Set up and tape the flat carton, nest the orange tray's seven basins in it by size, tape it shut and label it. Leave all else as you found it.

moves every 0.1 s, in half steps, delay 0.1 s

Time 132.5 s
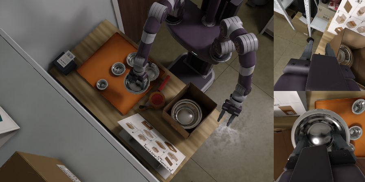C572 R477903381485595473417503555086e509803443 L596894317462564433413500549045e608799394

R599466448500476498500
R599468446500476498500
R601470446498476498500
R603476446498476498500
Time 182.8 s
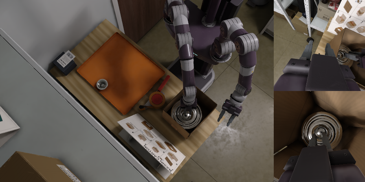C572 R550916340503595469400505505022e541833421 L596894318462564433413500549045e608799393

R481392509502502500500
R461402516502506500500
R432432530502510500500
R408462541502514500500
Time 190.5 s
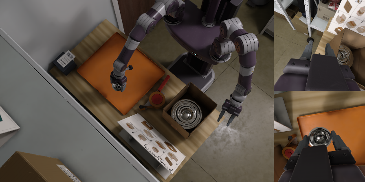C572 R446914383482596478423500563079e494824441 L595894318462564433413500549045e608799393

R602466460500476498500
R602466460500478498500
R602466460500476498500
R602466460500476498500
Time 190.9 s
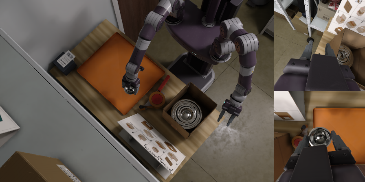C572 R467908374486596476413500550079e504817440 L596894317462564433413500549045e608799393

R602466460500476498500
R602466460500476498500
R602466460500476500500
R602466462500476498500
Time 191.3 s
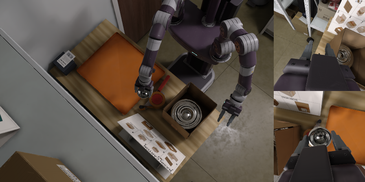C572 R488901365490596474406500535079e514813438 L596894317462564433413500549045e608799393

R602468460500476498500
R602472460500476498500
R602478460498476500500
R604486460498476500500
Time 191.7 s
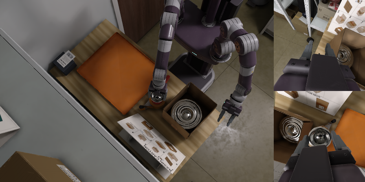C572 R509896356494596473402500518079e523813435 L596894317462564433413500549045e608799393

R606490460500476498500
R607494458500476498500
R605496458498478498500
R607496458498478500500
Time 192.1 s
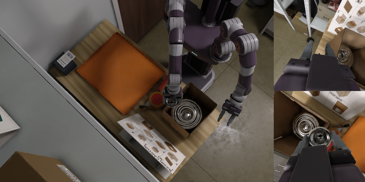C572 R530894347499596473400500502079e532817429 L596894317462564433413500549045e608799393

R600508462498480500500
R590532467498482498500
R565562476498488498500
R535588488
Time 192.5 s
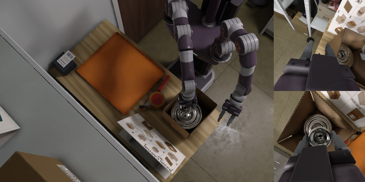C572 R549901340503596473400500490079e540826422 L596894317462564433413500549045e608799393

R514606499498496500500
R502610502
R500604504
R500590504
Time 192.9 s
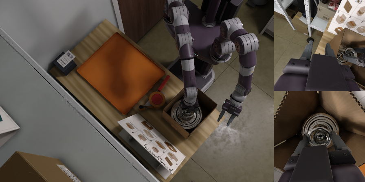C572 R550923339503596473401500488079e541839418 L596894318462564433413500549045e608799393

R500574504
R498554504
R498534504
hold
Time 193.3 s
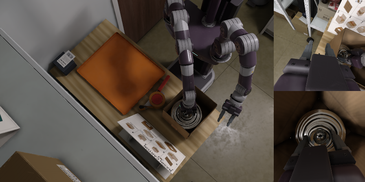C572 R550935339503596472401500488079e542847416 L596894317462564433413500549045e608799393

hold
hold
R500502504500500500515 L500498502500500500495
hold
hold
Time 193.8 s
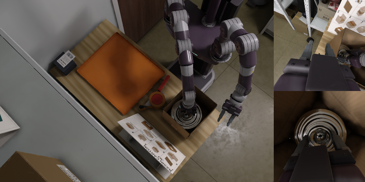C572 R551935339503596472401500488093e542847416 L596894317462564433413500549040e608799393

hold
R498496502
R498468502
R500436502
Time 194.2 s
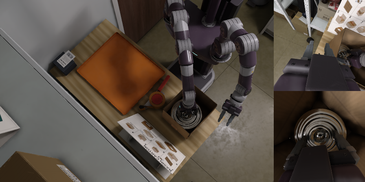C572 R550933339503596472401500488094e541845416 L596894317462565434413500549040e608799393

R500418502
R500414504
R500414502
R498414502502498500500 L496498508
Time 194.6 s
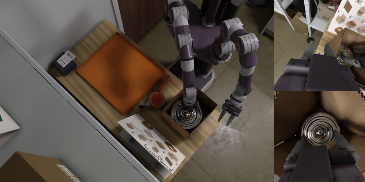C572 R550916339503596471401500488094e541834419 L596894318462564433413500549040e608799393

R486408507502488504500 L468498530502502498500
R467406516502478508500 L439498557502506498500e473480522
R446418533501474510500e489462511 L424498572502506496500e471472520
R433440548501476510500 L424498574504508496500e469472516
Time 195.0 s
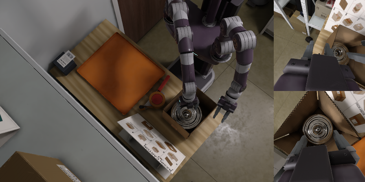C572 R544898342502596473403495476094e538823424 L585894326462566435414500551040e604795397

R420466562501478510500e480474529 L424504574506508496500e469476518
R416482567501478510500e480486529 L422500574504508498500e467476514
R414498571501480510500e480502531 L422502574504508498500e465480516
R416498573501482510500 L424500572504508498500e467486524
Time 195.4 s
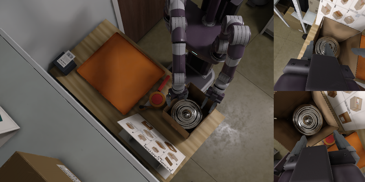C572 R528894354500597474408489461094e531817435 L569894341461569439417501555040e597790402

R414498575501482510500 L422500574504508496500e468490532
R414498573503484510500 L422500574504508496500
R414498571505486510500 L422500574504508498500
R414498571505486510500 L422500572504508498500
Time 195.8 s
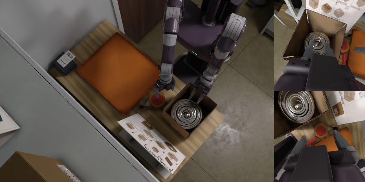C572 R510894369496597475415484451094e524812446 L553895355460572443419501559040e590789409

R414498571505486510500 L422500572504510498500
R414500573505486510500 L422500572504510498500
R414500573505488510500 L422500574504508498500
R414500571508490508500 L420498574506508498500
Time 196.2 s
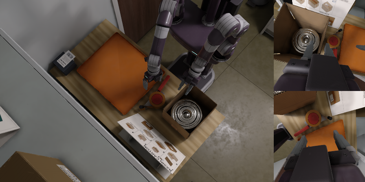C572 R492895383492597477421480442094e519808454 L538895370459574447422501563040e583788414

R414498571508490508500 L420498572506508498500
R414498571508490508500 L420500572504510498500
R416498569506490506500 L422500572504508498500
R416500569506490504500 L422500572506508498500
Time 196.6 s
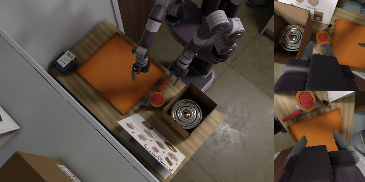C572 R474895398490597480427479435094e514807460 L521895384458577451425501566040e573788418

R416500569506490504500 L422500572506508498500
R422498566506492506500 L426500566504508498500
R449498543 L451498545504506498500
R481498519
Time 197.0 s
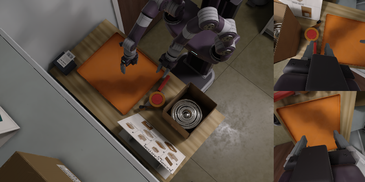C572 R459895410488598482431479431094e508806464 L507896397458579455428501569040e564789424

hold
hold
hold
hold
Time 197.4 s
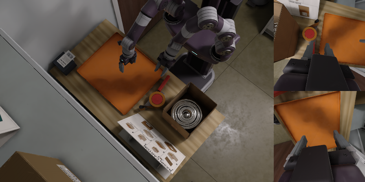C572 R459895410488598483431479431094e508806464 L507896397457579456429500570040e564789423

hold
L502500500
hold
hold
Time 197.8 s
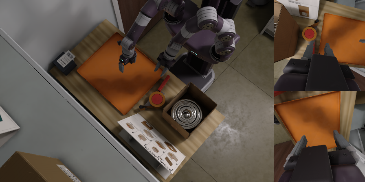C572 R459895410488598483431479431094e508806464 L507896397457579456429500570040e564789423

hold
hold
B500502500
B499509500
B499519499
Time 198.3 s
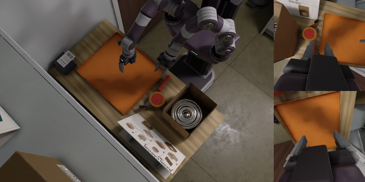C572 R459895410488598483431479431094e509806463 L507896397458579456429501570040e565789422

B498530499
L510498495500500502500 B497540499
B496549499
B497555498
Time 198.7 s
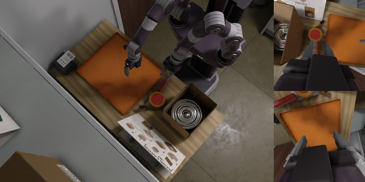C572 R472895399488598483431479431094e522806453 L520896386457579456429500570040e578789412

L502498500 B496560498
B496567498
B495569498
B495572498
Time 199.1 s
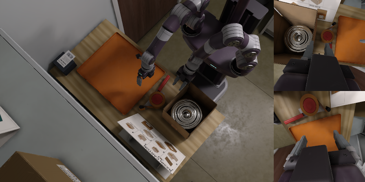C572 R491895383488598483430479431094e542806436 L539896369457579456429500571040e597789395

B495570498
B496569498
B496566498
B496561498
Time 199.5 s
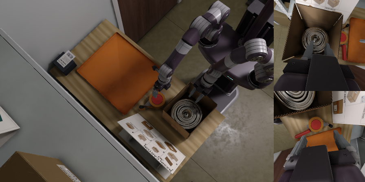C572 R513895364487598483430479432094e563806418 L561896350456579457430500571040e618789376

B496555499
B497547499
B497539499
B498530499
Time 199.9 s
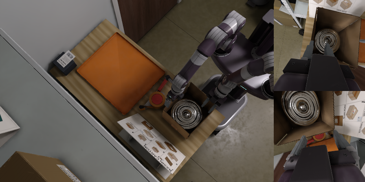C572 R529895351487598483430479432094e579806404 L577896337456579457430500571040e634789363

B499518499
B500509500
hold
hold
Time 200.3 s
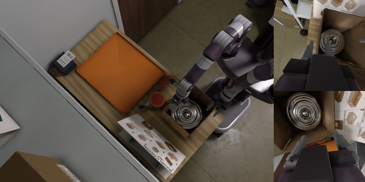C572 R532895348487598483430479432094e582806401 L580896334456579457430500571040e637789359

hold
hold
hold
R502518500 L489526485
